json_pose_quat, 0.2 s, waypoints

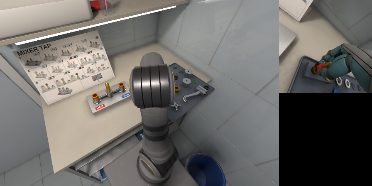R 453 -219 66, 0 0 -100, 95 -32 0, 11, tips 12 26 104, 20 49 106, 5 51 105. Base. Head -34 50. Camera 3 115 592, 53 -36 -76, -56 -83 0
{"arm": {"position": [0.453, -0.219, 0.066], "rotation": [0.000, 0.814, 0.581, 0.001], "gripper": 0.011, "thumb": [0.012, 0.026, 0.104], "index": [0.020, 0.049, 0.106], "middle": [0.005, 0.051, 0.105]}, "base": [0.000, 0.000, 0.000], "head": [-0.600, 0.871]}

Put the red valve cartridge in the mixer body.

{"arm": {"position": [0.454, -0.202, 0.114], "rotation": [-0.001, 0.800, 0.600, 0.000], "gripper": 0.000, "thumb": [0.013, 0.037, 0.101], "index": [0.019, 0.042, 0.104], "middle": [0.005, 0.046, 0.103]}, "head": [-0.602, 0.872]}
